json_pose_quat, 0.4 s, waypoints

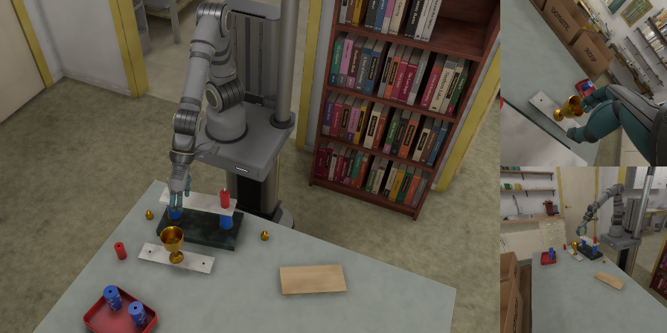R 463 73 990, -1 -1 -100, 99 13 -1, 41, tips 12 12 104, 18 66 105, 3 66 105. Base. Camera 1100 560 1954, -63 -28 -73, -41 91 0
{"arm": {"position": [0.463, 0.073, 0.990], "rotation": [0.000, 0.659, 0.752, -0.004], "gripper": 0.041, "thumb": [0.012, 0.012, 0.104], "index": [0.018, 0.066, 0.105], "middle": [0.003, 0.066, 0.105]}, "base": [0.000, 0.000, 0.000]}

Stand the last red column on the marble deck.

{"arm": {"position": [0.559, -0.043, 0.914], "rotation": [0.003, 0.690, 0.724, -0.001]}}
